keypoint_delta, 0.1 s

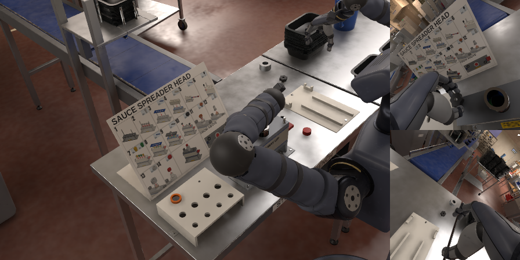R 380 825 1376, -1 100 -1, -67 0 74, 71, tips 15 4 125, 24 90 125, 6 90 126, -10 40 66, -21 39 60. L 62 909 981, 0 100 0, 85 0 -53, 25, tips 15 -27 124, 23 -67 125, 6 -66 125, -10 -40 64, -21 -39 57. Base. Camera 1070, -6 66 75, 100 9 0

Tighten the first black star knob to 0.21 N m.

R500500499496499504502499497t500500500i500500500m500500500r500500500l500500500 L500499499479500500520500501t502479493i499511496m500511496r500500497l501500498 B500500500
